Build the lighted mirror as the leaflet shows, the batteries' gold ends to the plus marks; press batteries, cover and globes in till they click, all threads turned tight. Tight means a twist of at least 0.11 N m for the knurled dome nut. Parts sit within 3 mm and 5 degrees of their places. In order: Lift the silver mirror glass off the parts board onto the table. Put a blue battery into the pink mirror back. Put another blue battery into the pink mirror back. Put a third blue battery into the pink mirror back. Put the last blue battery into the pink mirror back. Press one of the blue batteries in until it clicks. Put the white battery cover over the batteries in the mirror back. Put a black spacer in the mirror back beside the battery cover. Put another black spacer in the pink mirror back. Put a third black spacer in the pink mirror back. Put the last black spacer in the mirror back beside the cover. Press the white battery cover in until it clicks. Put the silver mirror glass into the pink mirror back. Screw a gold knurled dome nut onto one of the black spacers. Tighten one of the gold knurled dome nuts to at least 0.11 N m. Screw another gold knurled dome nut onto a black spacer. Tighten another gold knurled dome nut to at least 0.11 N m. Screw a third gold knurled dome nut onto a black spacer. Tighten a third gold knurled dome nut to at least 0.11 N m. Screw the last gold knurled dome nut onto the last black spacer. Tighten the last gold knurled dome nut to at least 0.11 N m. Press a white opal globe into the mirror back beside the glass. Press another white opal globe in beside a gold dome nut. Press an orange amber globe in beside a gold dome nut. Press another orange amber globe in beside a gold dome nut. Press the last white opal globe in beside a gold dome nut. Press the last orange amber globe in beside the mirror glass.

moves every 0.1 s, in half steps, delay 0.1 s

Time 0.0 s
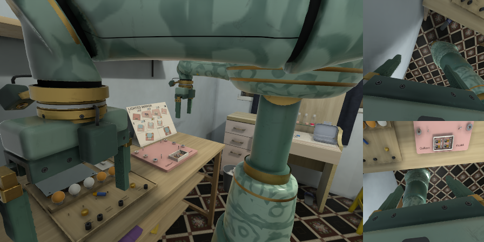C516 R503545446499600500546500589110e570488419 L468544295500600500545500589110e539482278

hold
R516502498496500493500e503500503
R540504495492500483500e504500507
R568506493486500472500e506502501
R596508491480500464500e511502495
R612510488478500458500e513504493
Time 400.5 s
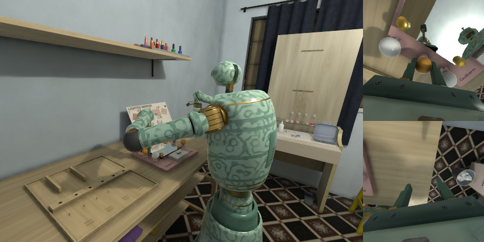C516 R534592582500600500526500597062e602556595 L450611480499600501595501470036e454564407

L500498500
hold
L500496500
L500494500
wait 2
L500496500
L500498500498498500512
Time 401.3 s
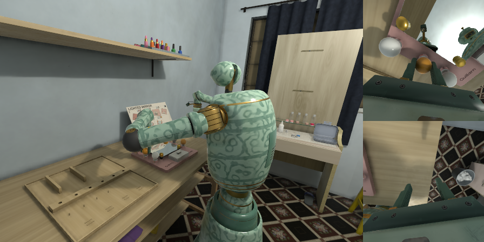C516 R534591582500600500526500597062e602555595 L450611480499600501595501470036e454564407

hold
L502498498
L502486498
L502472498
L502466500
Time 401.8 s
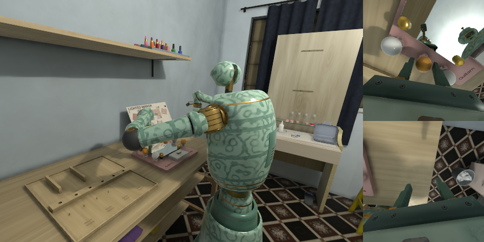C516 R534591582500600500526500597062e602555595 L450610480499600500596501471048e454563407

L500464500
L500460500
L502452498
L507436494
L515426484500502500506
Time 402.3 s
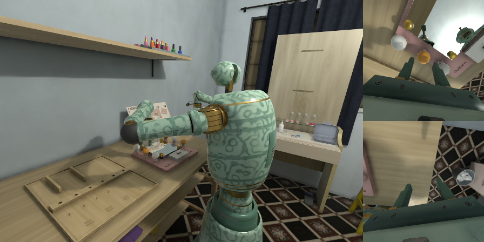C516 R534591582500600500526500597062e602555595 L450600480499600500596501471048e452556408

L539440463
L561462443500500498504
L572478435
L570486437
L556490449
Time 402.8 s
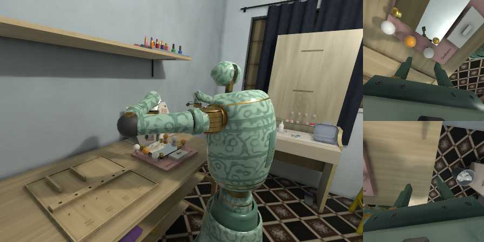C516 R534591582500600500526500597062e602555595 L463586467499600500596501470058e453546398

L541494462
L522498481
L509500494500500500503
hold
hold
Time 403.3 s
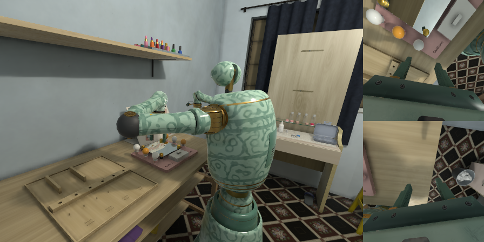C516 R534591582500600500526500597062e602555595 L471585461499600500596501470061e455543391

hold
hold
hold
hold
hold
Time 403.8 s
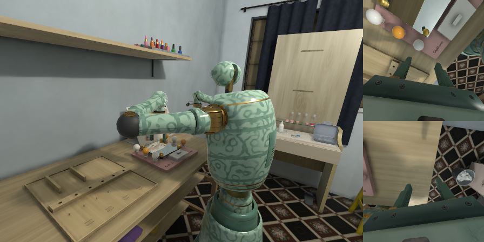C516 R534591582500600500526500597062e602555595 L470585461499600500596501470061e455543391

hold
hold
hold
hold
hold
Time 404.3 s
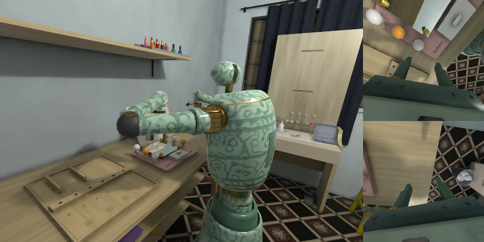C516 R534591582500600500526500597062e602555595 L470585461499600500596501470061e455543391

done
